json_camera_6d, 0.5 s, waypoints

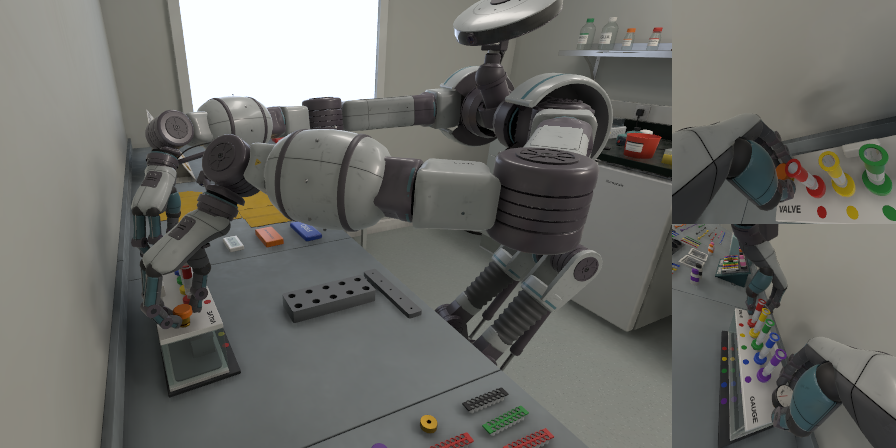R -370 47 869, 0 92 40, -19 39 -90, 32, tips 21 32 153, 33 84 155, 9 84 154. L -253 140 667, -1 92 38, 65 -29 70, 22, tips 22 -37 153, 34 -79 154, 9 -80 154. Base. Camera 544, 1 -92 -40
{"right": {"position": [-0.370, 0.047, 0.869], "rotation": [0.982, 0.079, -0.174, -0.191, 0.388, -0.902], "gripper": 0.032, "thumb": [0.021, 0.032, 0.153], "index": [0.033, 0.084, 0.155], "middle": [0.009, 0.084, 0.154]}, "left": {"position": [-0.253, 0.140, 0.667], "rotation": [-0.760, -0.255, 0.598, 0.650, -0.288, 0.704], "gripper": 0.022, "thumb": [0.022, -0.037, 0.153], "index": [0.034, -0.079, 0.154], "middle": [0.009, -0.080, 0.154]}, "base": [0.000, 0.000, 0.000]}

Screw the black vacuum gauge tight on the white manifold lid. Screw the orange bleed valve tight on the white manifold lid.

{"right": {"position": [-0.369, 0.049, 0.870], "rotation": [0.712, 0.289, -0.640, -0.702, 0.276, -0.656], "gripper": 0.016, "thumb": [0.022, 0.046, 0.150], "index": [0.032, 0.077, 0.153], "middle": [0.009, 0.077, 0.152]}, "left": {"position": [-0.252, 0.140, 0.666], "rotation": [-0.269, -0.389, 0.881, 0.963, -0.089, 0.254], "gripper": 0.007, "thumb": [0.022, -0.050, 0.150], "index": [0.033, -0.072, 0.152], "middle": [0.009, -0.075, 0.152]}, "base": [0.000, 0.000, 0.000]}
